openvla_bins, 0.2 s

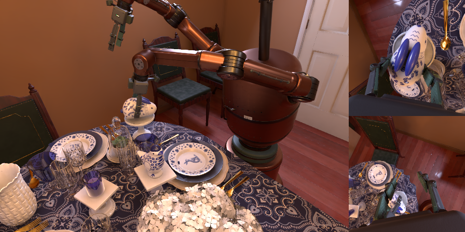R -295 -358 1095, -37 73 58, 23 -53 81, 70. L -191 -40 1087, -24 72 66, 23 70 -68, 92. Camera 723, -3 -84 -54

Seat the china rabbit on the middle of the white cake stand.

128 128 128 128 128 128 130 128 134 131 128 128 128 153
